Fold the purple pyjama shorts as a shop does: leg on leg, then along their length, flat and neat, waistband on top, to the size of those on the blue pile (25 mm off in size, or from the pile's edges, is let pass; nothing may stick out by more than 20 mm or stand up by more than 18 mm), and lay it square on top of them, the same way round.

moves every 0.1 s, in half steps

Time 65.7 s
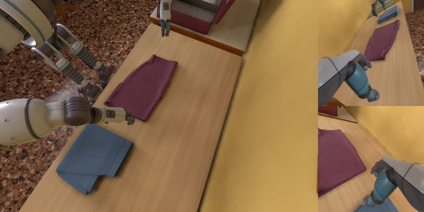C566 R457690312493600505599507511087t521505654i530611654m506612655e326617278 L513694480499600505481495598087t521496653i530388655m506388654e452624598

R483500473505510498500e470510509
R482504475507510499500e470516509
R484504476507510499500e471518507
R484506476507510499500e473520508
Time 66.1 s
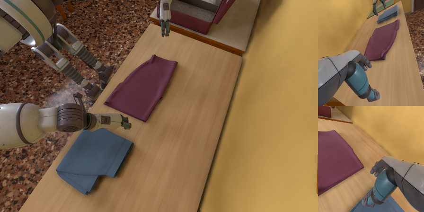C566 R453691307494599510600506504087t521505654i530611654m506612655e320619280 L513694480499600505481495598087t521496653i530388655m506388654e452623598

R486504477507510499500
R485506479508510497500
R485508483510508498500e472528510
R487510486510508498500e474530511
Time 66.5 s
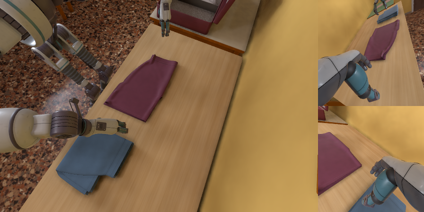C566 R451692304496599516600504498087t521505654i530611654m506612655e314624282 L513694480499600505481495598087t521496653i530388655m506388654e452624598

R490510487510508496500e476538510 Le500504500
R493510491512510497500e477540512
R496514494513510495500e482550512
R497520497518510494500e479558513
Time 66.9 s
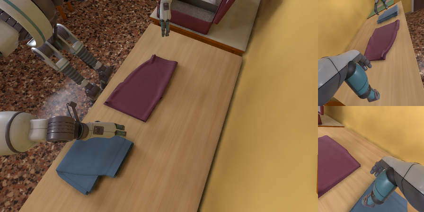C566 R449693302500597523600502493087t521505654i530611654m506612655e310630283 L513694480499600505481495598087t521496653i530388655m506388654e452624598

R499522502518508494500e484562513
R504520506518506494500e486558512
R507518509516504494500e495554511
R513516514516504494500e498554510
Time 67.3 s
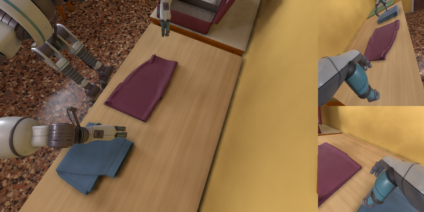C566 R450697304505594534599499489087t521505654i530611654m506612655e308642286 L513694480499600505481495598087t521496653i530388655m506388654e452624598

R516516518516504494500e502554510
R519514521516502494500e511556509
R524514525516500494500e514556508
R529514530518500494500e518558508
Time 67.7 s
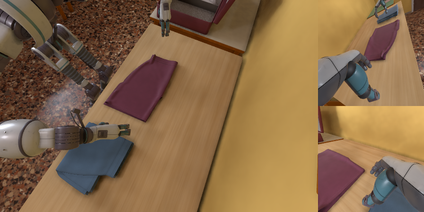C566 R455700309509589544599496487087t521505654i530611654m506612655e309652287 L513694480499600505481495598087t521496653i530388655m506388654e452624598

R533512536518500493500 L500500500
R536510539517498492500
R540508545517496492500e536554507
R542504548516494494500e542550505
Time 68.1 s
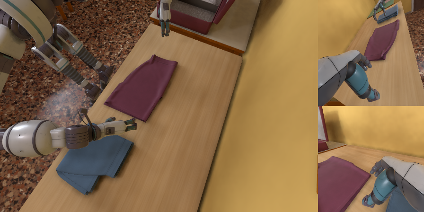C566 R462702318512583555599493489087t521505654i530611654m506612655e315664289 L513694480499600505481495598087t521496653i530388655m506388654e452624598

R545502552516494494500e546548504
R548500555516492494500e548546505
R551498559517492492500e552544505
R552494561514490493500e557542505
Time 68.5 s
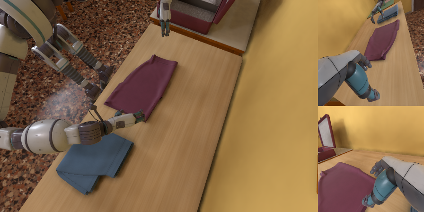C566 R472701329512576564599490494087t521505654i530611654m506612655e325673290 L513694480499600505481495598087t521496653i530388655m506388654e452624598

R553494566512490492500e561540504
R554492566509488493500e566534504
R554494568508486492500e569532506
R554492568506484492500e572528504
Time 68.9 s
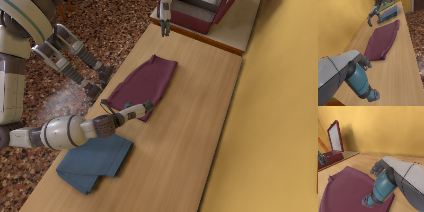C566 R483700343509571570599485502087t521505654i530611654m506612655e339680291 L513694480499600505481495598087t521496653i530388655m506388654e452624598

R554494568503484493500e576526506
R555494569499484491500e580520506
R556494572498482490500e582516507
R554496573495480491500e586512508
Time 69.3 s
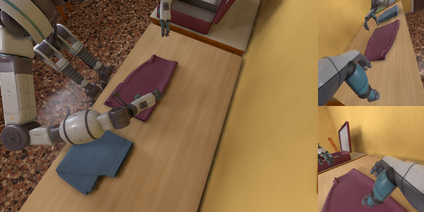C566 R494699357504571570597480515087t521505654i530611654m506612655e355685292 L513694480499600505481495598087t521496653i530388655m506388654e452624598

R552494572493480491500e585506510
R551494574491480490500e585500510
R549494575491480490500e587496511
R547494574489480491500e587492511
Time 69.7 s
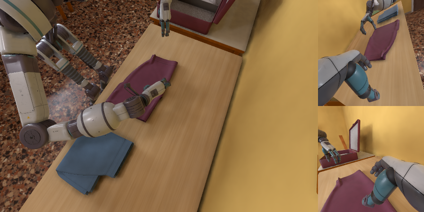C566 R502698370499574567593476528087t521505654i530611654m506612655e373685294 L513694480499600505481495598087t521496653i530388655m506388654e452624598

R545492573487480490500e586486513
R541490572487480490500e584480512
R538490570487480490500e581476513
R535492567487480490500e579472514
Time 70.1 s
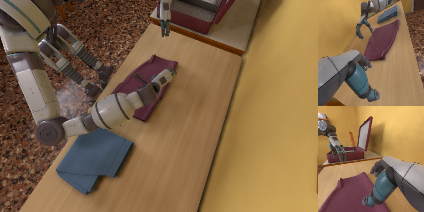C566 R512697386494581559585473546087t521505654i530611654m506612655e390682297 L513694480499600505481495598087t521496653i530388655m506388654e452624598

R533490566485480489500e578468516
R531492565484480491500e576466515
R528492562484480491500e574464516
R526494557484482491500e569462516
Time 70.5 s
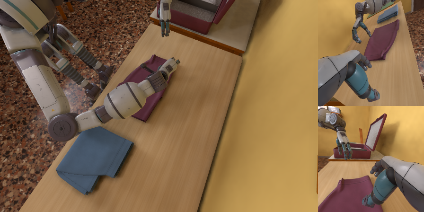C566 R518696399491587549575474560087t521505654i530611654m506612655e406675300 L513694480499600505481495598087t521496653i530388655m506388654e452624598

R524492551484482491500e565460517
R520494550484482491500e562458518
R520494545482484490500e559456519
R519494543482484492500e555456519
